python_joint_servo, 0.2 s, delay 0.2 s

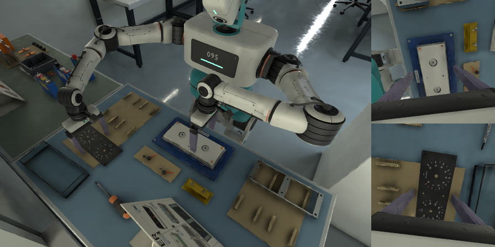R joints 96 36 -110 65 101 -77 -63, 583 -290 15, 0 0 -100, 100 0 0, 116. L joints 104 34 -97 127 -81 83 4, 322 97 89, 1 -1 -100, 100 4 1, 128. Torso joints 297. Base. Camera 755 340 748, -52 -40 -76, -61 79 1
right.servo_j([1.669, 0.621, -1.916, 1.131, 1.769, -1.344, -1.094])
right.gripper.move(0.116)
left.servo_j([1.811, 0.593, -1.697, 2.220, -1.413, 1.453, 0.071])
left.gripper.move(0.128)
torso.move(0.297)
base.move(0.000, 0.000, 0.000)

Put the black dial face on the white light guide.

right.servo_j([1.665, 0.617, -1.916, 1.126, 1.769, -1.343, -1.096])
left.servo_j([1.835, 1.029, -1.732, 2.390, -1.431, 1.515, -0.189])
torso.move(0.298)
